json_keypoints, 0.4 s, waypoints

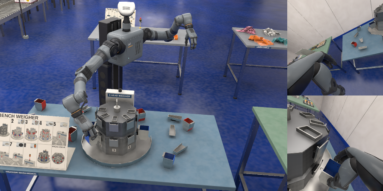R 367 -764 884, 3 20 -98, 97 -25 -2, 47, tips 17 14 124, 26 77 125, 6 77 125, -14 43 56. L 469 281 1154, 1 1 -100, -86 51 0, 69, tips 17 -4 124, 27 -89 125, 6 -89 125, -13 -40 67. Base. Camera 1243 -1623 1865, -45 73 -51, 83 55 5
{"right": {"points": [363.1, -787.1, 1002.0, 335.1, -755.2, 884.9, 399.5, -771.9, 883.9], "thumb": [17.1, 13.9, 123.6], "index": [26.3, 77.1, 124.8], "middle": [5.6, 76.9, 125.1], "ring": [-13.6, 43.1, 56.2]}, "left": {"points": [468.4, 279.4, 1274.3, 430.7, 303.4, 1154.4, 507.5, 258.1, 1154.3], "thumb": [17.0, -3.6, 123.7], "index": [27.4, -89.2, 124.9], "middle": [5.6, -89.2, 124.6], "ring": [-13.1, -40.5, 66.7]}, "base": [0.0, 0.0, 0.000]}

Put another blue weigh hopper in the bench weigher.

{"right": {"points": [366.7, -771.6, 985.2, 345.4, -741.5, 868.1, 396.2, -754.6, 867.2], "thumb": [18.1, 34.9, 119.6], "index": [25.4, 66.9, 122.7], "middle": [5.6, 65.9, 121.6], "ring": [-13.5, 43.1, 56.1]}, "left": {"points": [467.8, 280.8, 1274.0, 429.9, 304.8, 1154.0, 507.0, 259.4, 1154.0], "thumb": [17.1, -3.7, 123.6], "index": [27.6, -88.9, 124.8], "middle": [5.6, -88.9, 124.6], "ring": [-13.3, -40.2, 65.8]}, "base": [0.0, 0.0, 0.001]}
